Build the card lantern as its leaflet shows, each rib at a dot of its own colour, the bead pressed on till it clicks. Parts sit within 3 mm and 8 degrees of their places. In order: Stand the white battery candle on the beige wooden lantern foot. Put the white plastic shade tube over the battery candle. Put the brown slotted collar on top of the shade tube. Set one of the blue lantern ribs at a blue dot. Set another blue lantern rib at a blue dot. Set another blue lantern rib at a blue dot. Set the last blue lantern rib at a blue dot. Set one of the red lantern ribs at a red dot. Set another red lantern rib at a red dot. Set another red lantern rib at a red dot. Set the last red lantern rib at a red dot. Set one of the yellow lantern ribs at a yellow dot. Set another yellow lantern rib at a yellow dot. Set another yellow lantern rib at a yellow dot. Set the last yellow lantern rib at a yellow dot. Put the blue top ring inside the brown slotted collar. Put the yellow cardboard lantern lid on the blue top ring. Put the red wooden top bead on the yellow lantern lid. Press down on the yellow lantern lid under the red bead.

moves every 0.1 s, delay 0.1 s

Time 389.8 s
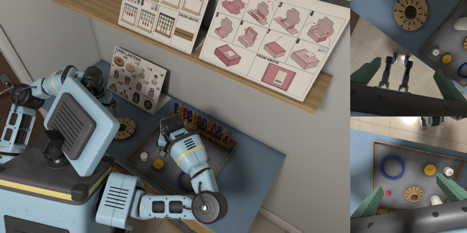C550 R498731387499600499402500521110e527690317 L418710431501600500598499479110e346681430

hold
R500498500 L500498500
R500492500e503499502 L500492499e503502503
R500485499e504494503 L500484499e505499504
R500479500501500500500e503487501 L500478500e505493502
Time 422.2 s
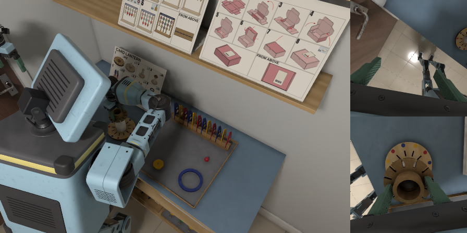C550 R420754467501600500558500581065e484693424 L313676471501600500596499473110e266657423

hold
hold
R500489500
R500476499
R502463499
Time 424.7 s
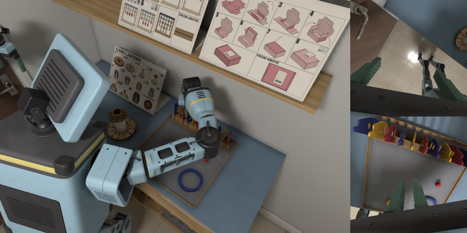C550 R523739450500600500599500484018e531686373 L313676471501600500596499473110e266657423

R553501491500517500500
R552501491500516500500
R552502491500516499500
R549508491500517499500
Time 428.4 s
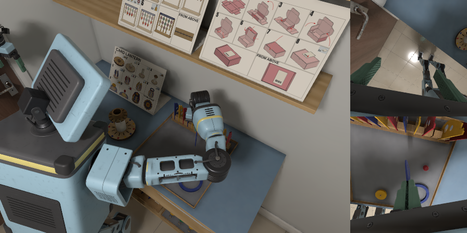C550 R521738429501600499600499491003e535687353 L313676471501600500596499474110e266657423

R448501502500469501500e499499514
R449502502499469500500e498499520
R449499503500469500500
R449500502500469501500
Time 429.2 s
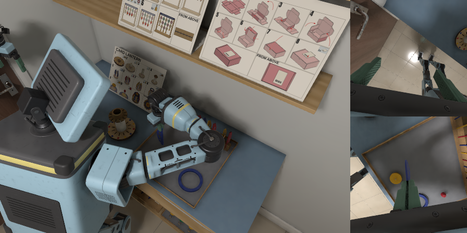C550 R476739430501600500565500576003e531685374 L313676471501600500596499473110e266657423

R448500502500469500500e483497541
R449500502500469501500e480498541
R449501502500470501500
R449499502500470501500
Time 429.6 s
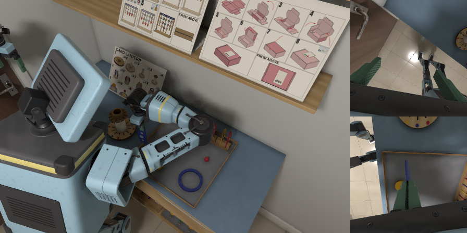C550 R454739430501600500524500597003e522684393 L313676471501600500596499473110e266657423

R449500502500469500500
R448500502500469500500
R448500502500469501500
R450500502500470501500e460497533
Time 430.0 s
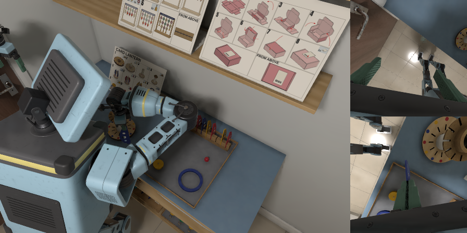C550 R432739431501600500477500597003e506685410 L313676471501600500596499473110e266657423

R450500503500470500500
R450501507501469500500
R452504511500469501500
R460508518500471501500
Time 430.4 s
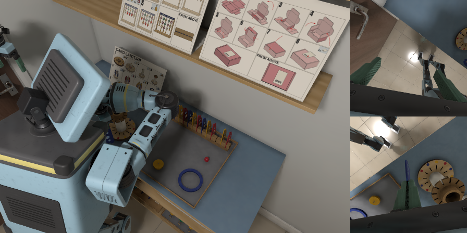C550 R410739433501600500436500577003e487685423 L313676471501600500596499473110e266657423

R471514525501474500500
R492518531501484500500
R511518533
R518516529500500500500
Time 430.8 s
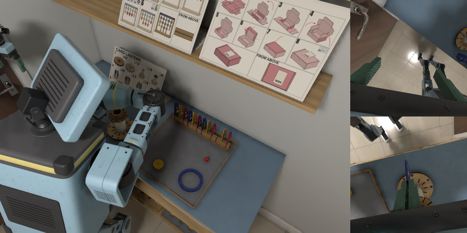C550 R405746446501600500419501558003e480689426 L313676471501600500596499473110e266657423

R515512522
R509506512
hold
hold
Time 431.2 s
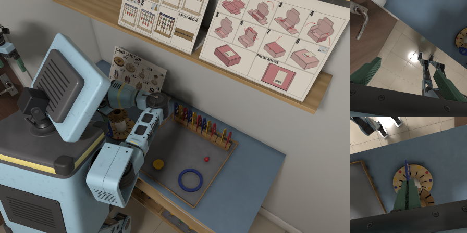C550 R409749452501600500419501558003e481691425 L313676471501600500596499473110e266657423

R500500500
hold
R501502501
R501503501
R503502503
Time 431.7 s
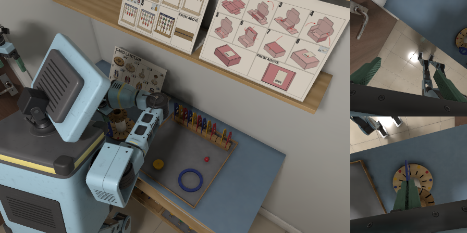C550 R409750452501600500419501558003e481691425 L313676471501600500596499473110e266657423

R504500505
R505500507
R506500508
R505500506
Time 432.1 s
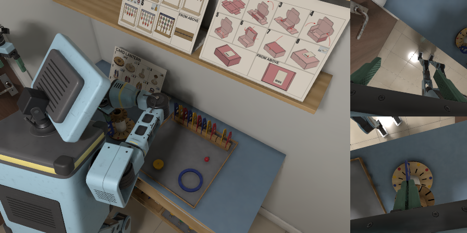C550 R411750455501600500419501558003e482691425 L313676471501600500596499473110e266657423

hold
hold
hold
R502500503
R504500506
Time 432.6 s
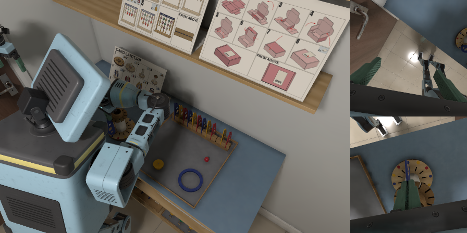C550 R412750456501600500419501558003e483691425 L313676471501600500596499473110e266657423

R504501505
R502502502
R501505501
R500508501
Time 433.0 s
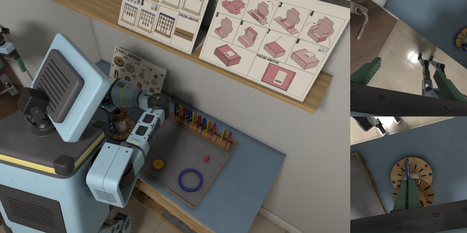C550 R413751457501600500419501558003e483692424 L313676471501600500596499473110e266657423

R500510500
R500509500
R500505500
hold
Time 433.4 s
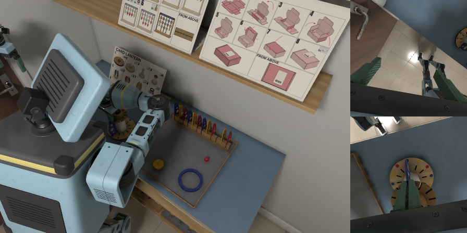C550 R413754457501600500419501558003e483693424 L313676471501600500596499473110e266657423

hold
R500502500500500499510
hold
R500501500500500500500
hold
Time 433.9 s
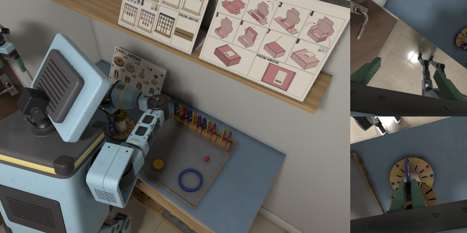C550 R413755457502600500419501558013e482694425 L313676471501600500596499473110e266657423

hold
hold
R500489500
R502478500500501500505
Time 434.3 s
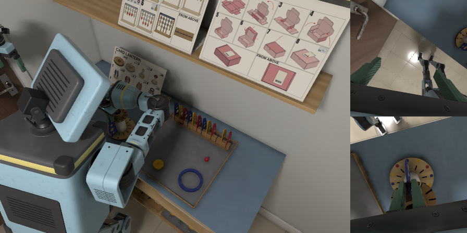C550 R413754457501600500419501558013e483693425 L313676471501600500596499473110e266657423

R508470500500506500500
R517471499500512500500
R529481500500520500500e523486489
R539494500500527500500
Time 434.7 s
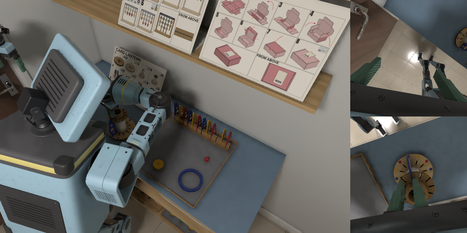C550 R418742457501600500427500568018e489686422 L313676471501600500596499473110e266657423

R543501500500530500500
R543501500500531500500
R542501500500530500500
R542501501500530500500
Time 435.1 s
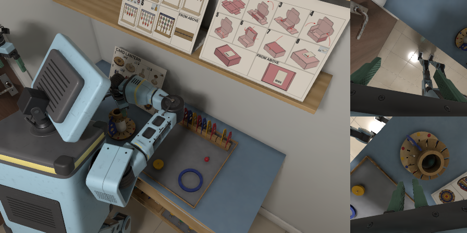C550 R437742458501600500465500594018e502686413 L313676471501600500596499473110e266657423

R543501501500530500500
R543501500500530500500
R543501500500530500500
R542501500500530500500
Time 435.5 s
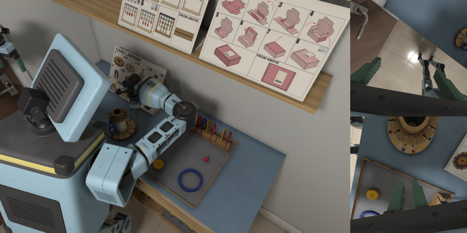C550 R455743458501600500510500600018e513687404 L313676471501600500596499473110e266657423

R542501500500530500500e518497479
R543501500500530500500
R543500500500530500500
R542500500500530500500
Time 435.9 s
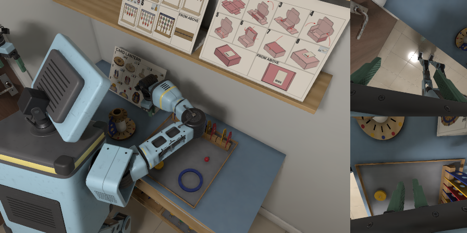C550 R474743458501600500553500585018e521687395 L313676471501600500596499473110e266657423

R542501500500531500500
R543501500500531500500
R543501500500530500500
R543501500500530500500
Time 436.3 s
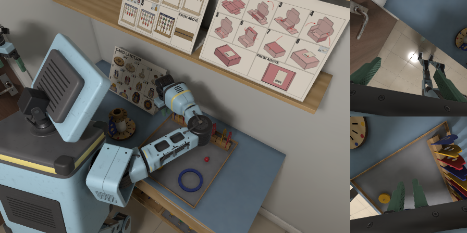C550 R492743458500600500586500551018e525688387 L313676471501600500596499473110e266657423

R542501500500530500500
R542501500500530500500e505498490
R543501500500530500500e504497491
R543500501500530500500
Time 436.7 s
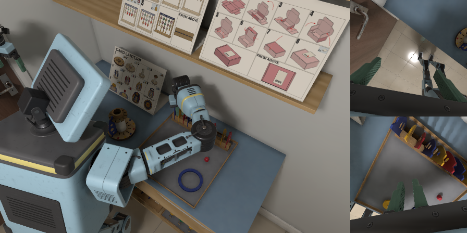C550 R511744459500600500600500508018e528687382 L313676471501600500596499473110e266657423

R542501500500530500500
R542502500500530500500
R541502500500530500500
R537503500500528500500
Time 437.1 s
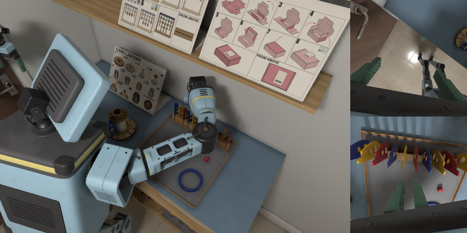C550 R530744459500600500593500463018e528688382 L313676471501600500596499473110e266657423

R526509500500518499500
R514513500499509499500
R505510500499503499500
hold
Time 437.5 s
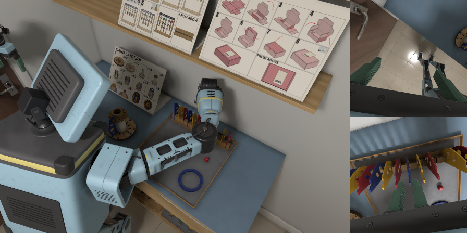C550 R539748459500600499581499441018e527690383 L313676471501600500596499473110e266657423

hold
hold
R501507500
R501513501
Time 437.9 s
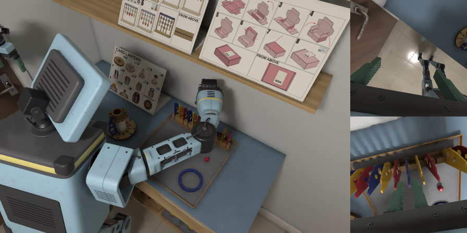C550 R539748459501600499581499442018e527690383 L313676471501600500596499473110e266657423

R500516501
R500514501
R500509500
hold
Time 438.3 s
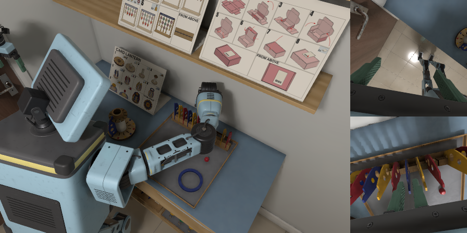C550 R540755459501600499581499442018e527692384 L313676471501600500596499473110e266657423

hold
R500500500500500500482
hold
hold
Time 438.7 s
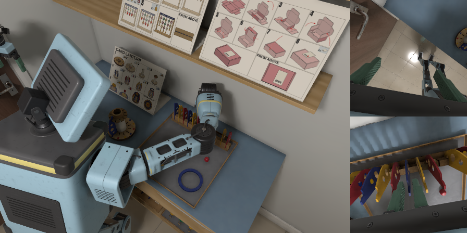C550 R540755459501600499581499442007e527692384 L313676471501600500596499473110e266657423

hold
hold
hold
R499489500
R499477499
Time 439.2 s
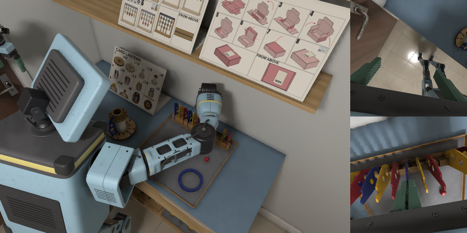C550 R539755459501600499581499442003e527692384 L313676471501600500596499473110e266657423

R497464496
R492459490
R483471477e510486473
R473489464500500500500
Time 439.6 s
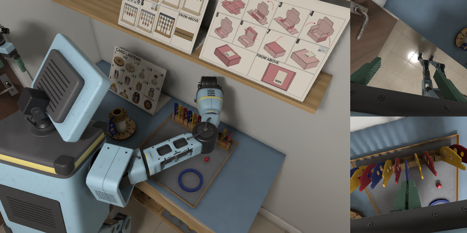C550 R537739456501600500581499442003e530686377 L313676471501600500596499473110e266657423

R467498459
R464498463499498500500
R458492481499492500500
R453485501499485501500
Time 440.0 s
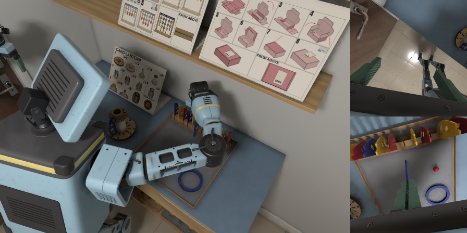C550 R523737440502600500583498444003e534686364 L313676471501600500596499473110e266657423

R450482512499481501500
R451481515500481501500e492489527
R452481515500482501500
R452481515500482501500
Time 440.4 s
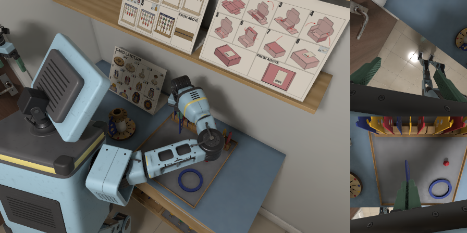C550 R501729445501600500595499468003e530682375 L313676471501600500596499473110e266657423

R451481515500482500500
R451480515500482500500
R451480515500481501500
R452481515500482501500
